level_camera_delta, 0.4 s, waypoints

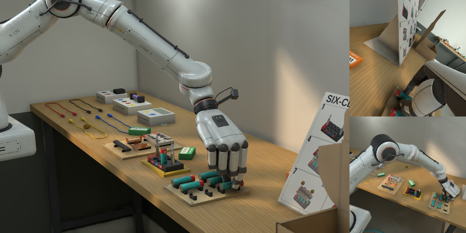R 129 535 1441, 2 100 0, 44 0 -90, 4, tips 21 48 176, 22 83 178, 9 64 89, -14 61 80, -31 59 72. Camera 567, -1 24 97, 100 3 0

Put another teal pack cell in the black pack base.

R502499501500500500496t501509498i501492498m500499500r500500500l501500501
